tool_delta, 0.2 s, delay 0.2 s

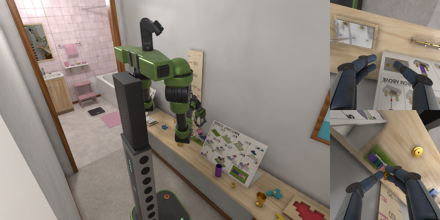R 244 855 1297, -2 100 -5, -100 -2 -3, 3, tips 0 -11 144, 12 8 146, -12 10 146. L -273 871 1797, 0 100 0, -70 0 72, 37, tips 0 28 146, 12 -27 147, -12 -27 146. Base. Camera 1893, -2 47 88, 100 5 0

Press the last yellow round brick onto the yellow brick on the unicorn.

R440491530493497485497t500511495i500492497m500490496 L500500500500500500501t500500500i500500500m500500500 B500500500
